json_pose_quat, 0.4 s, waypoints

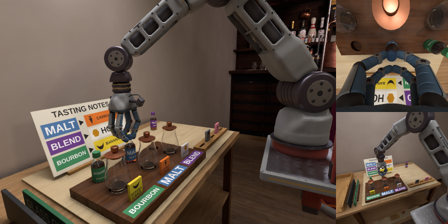R 804 306 125, 0 0 -100, 4 100 0, 16, tips 18 -16 146, 18 15 146, -18 6 142, -18 -5 142. Base. Camera 361 754 336, 51 -84 -21, -86 -51 -3
{"arm": {"position": [0.804, 0.306, 0.125], "rotation": [0.002, 0.018, 1.000, 0.001], "gripper": 0.016, "thumb": [0.018, -0.016, 0.146], "index": [0.018, 0.015, 0.146], "middle": [-0.018, 0.006, 0.142], "ring": [-0.018, -0.005, 0.142]}, "base": [0.000, 0.000, 0.000]}

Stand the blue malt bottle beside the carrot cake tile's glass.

{"arm": {"position": [0.804, 0.306, 0.116], "gripper": 0.001, "thumb": [0.018, 0.000, 0.139], "index": [0.018, -0.006, 0.136], "middle": [-0.018, -0.004, 0.137], "ring": [-0.018, 0.006, 0.137]}}
